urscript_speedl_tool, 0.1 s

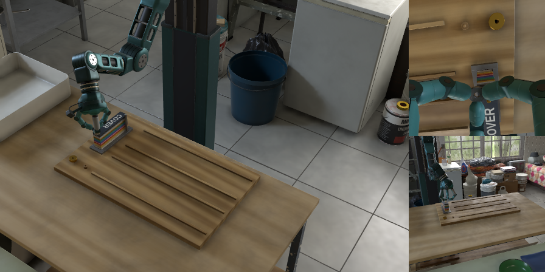R -338 1196 1465, 0 100 0, -33 0 94, 16, tips 0 -17 136, 14 8 136, -14 8 136. Base. Camera 1326, 2 64 77, 100 -3 0

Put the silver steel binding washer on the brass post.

speedl(in_tool([-0.071, 0.072, 0.032, 0.00, 0.00, 0.00]), a=5)
rq_move(254)
set_thumb([0.000, 0.000, 0.000])
set_index([0.000, 0.000, 0.000])
set_middle([0.000, 0.000, 0.000])
set_base([0.000, 0.000, 0.00])
